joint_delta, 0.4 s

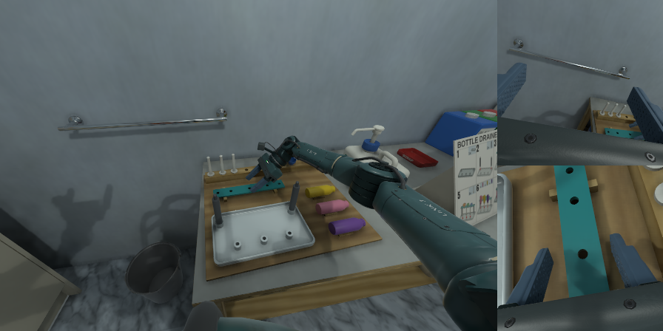R joints 73 24 -81 38 -54 73 -90, 616 -135 55, -1 72 -69, 100 2 1, 63. L joints 54 81 22 139 -95 89 48, 322 314 525, 98 -11 -17, -10 -99 7, 110. Torso joints 351. Base. Head -12 36. Camera 115 -18 515, 79 -17 -59, -21 -98 0

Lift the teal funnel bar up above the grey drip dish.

R475464502460497479479500 B500500500
